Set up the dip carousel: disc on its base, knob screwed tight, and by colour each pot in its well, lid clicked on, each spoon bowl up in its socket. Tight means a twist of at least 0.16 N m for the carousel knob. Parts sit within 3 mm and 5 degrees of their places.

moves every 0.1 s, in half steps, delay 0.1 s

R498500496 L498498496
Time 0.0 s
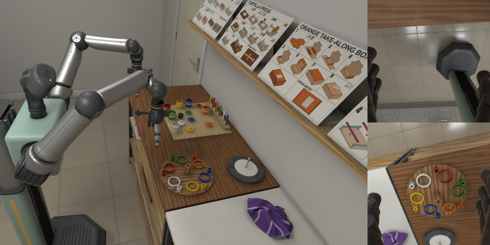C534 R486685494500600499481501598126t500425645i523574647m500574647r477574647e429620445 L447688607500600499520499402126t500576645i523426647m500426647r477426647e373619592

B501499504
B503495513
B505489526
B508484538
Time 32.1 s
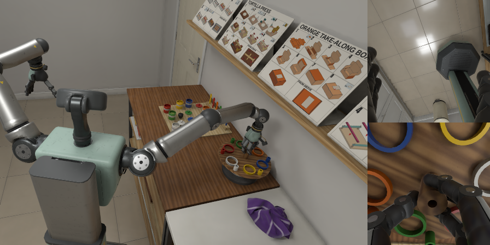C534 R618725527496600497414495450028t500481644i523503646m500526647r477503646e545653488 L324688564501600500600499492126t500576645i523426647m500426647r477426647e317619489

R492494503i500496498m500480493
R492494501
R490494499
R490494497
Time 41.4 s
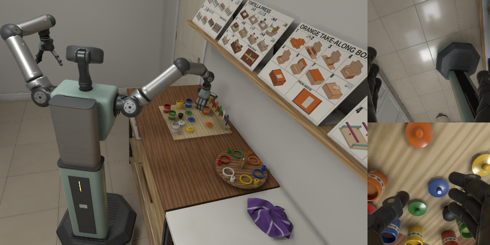C534 R558733642498600497449497414052t500465645i523534646m500534647r477534646e511636584 L292688665500600500600500495126t500576645i523426647m500426647r477426647e287619590

R427514513502466500500e507500487
R429514511502466500500e509506491
R429514511500466500500e502502498
R429516513500466500500e500502504
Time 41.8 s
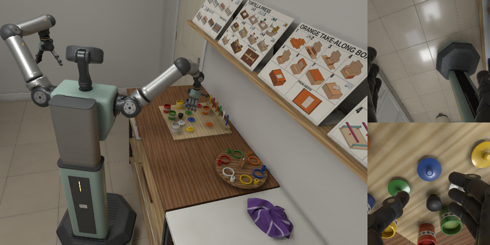C534 R542736645499600498473498404052t500465645i523534646m500534647r477534646e511634580 L292688665501600500600499495126t500576645i523426647m500426647r477426647e287619590

R429518513500466500500e503506506
R433520512500468500500e501506510
R447520509500474500500e503510512
R462520505502482500500e509516509
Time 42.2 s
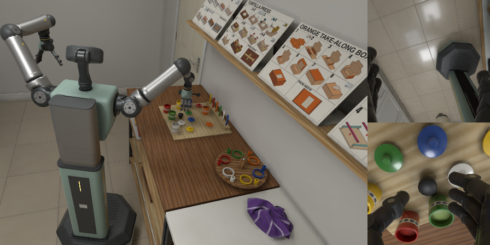C534 R528740648500600498497498400052t500465645i523534646m500534647r477534646e512635581 L292688665501600500600499495126t500576645i523426647m500426647r477426647e287619590

R482514502502492502500e509514505
R494504499e502506504
R500498496500500500500e500504504
hold
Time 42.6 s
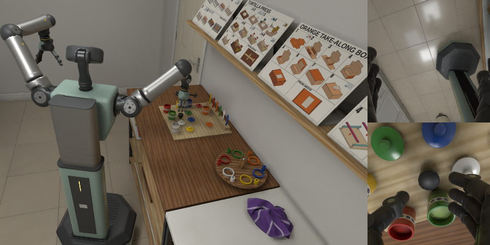C534 R524743649500600498503498400052t500465645i523534646m500534647r477534646e513637581 L292688665501600500600499495126t500576645i523426647m500426647r477426647e287619590

hold
R496514498
R494532501t500502500i500498500m500498500r500499500
R496550498t500505500i500495500m500495500r500495500
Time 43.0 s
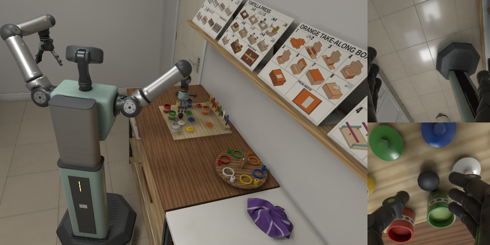C534 R524745649500600498503498400052t500465645i523534646m500534647r477534646e514637582 L292688665501600500600499495126t500576645i523426647m500426647r477426647e287619590

R498556500
R498546498t500505500i500495500m500495500r500495500
R498528498t500505500i500495500m500495500r500495500
R500512496t500505500i500495500m500495500r500495500
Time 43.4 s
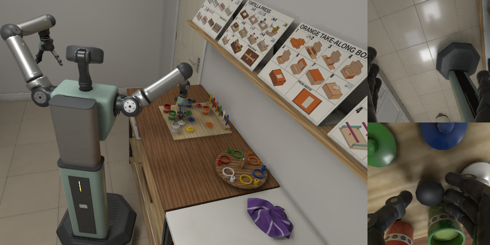C534 R523756649500600498503498400042t500469645i523529647m500529647r477529646e516643585 L292688665501600500600499495126t500576645i523426647m500426647r477426647e287619590

Rt500505500i500495500m500495500r500496500
R498498498t500505500i500495500m500495500r500496500
Rt500499500i500495500m500500499r500496500
Ri500495500m500500499r500496500
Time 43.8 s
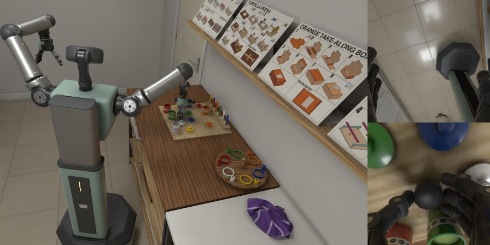C534 R523757649500600498503498400036t500473645i523523646m500526647r477524646e516644586 L292688665501600500600499495126t500576645i523426647m500426647r477426647e287619590

Ri500495500r500496500
Ri500495500r500496500
Rt500501500i500495500m500501500r500496500
Ri500495500r500496500
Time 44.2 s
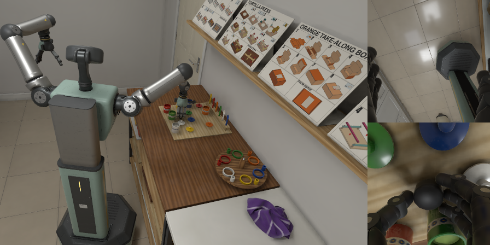C534 R523757649500600498503498400038t500471645i523517647m500527646r477519646e516644586 L292688665501600500600499495126t500576645i523426647m500426647r477426647e287619590

Ri500495500r500496500
Ri500500499r500496500
Ri500501499r500496500
Ri500501500r500496501
